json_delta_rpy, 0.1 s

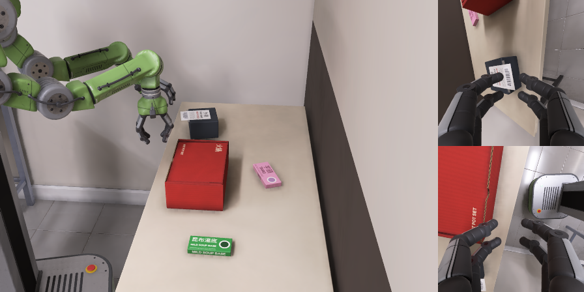R 448 -2 151, 0 -1 -100, -100 0 0, 39, tips 18 -30 147, 18 26 146, -18 23 146, -18 -26 147. L 510 281 133, 64 -23 -73, -69 24 -68, 26, tips 18 21 147, 18 -21 147, -18 -21 147, -18 21 147. Base. Camera 425 -1362 929, 15 84 -52, 99 -17 0

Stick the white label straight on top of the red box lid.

{"right": {"position": {"x": -0.3, "y": -0.4, "z": 0.1}, "grip": 0.24, "thumb": {"thumb_x": 0.0, "thumb_y": 1.5, "thumb_z": 0.0}, "index": {"index_x": 0.0, "index_y": -1.4, "index_z": 0.0}, "middle": {"middle_x": 0.0, "middle_y": -1.4, "middle_z": 0.0}, "ring": {"ring_x": 0.0, "ring_y": 1.4, "ring_z": 0.0}}, "left": {"position": {"x": 6.2, "y": 0.2, "z": -5.7}, "rotation": {"roll": -0.7, "pitch": -1.2, "yaw": 3.4}}}
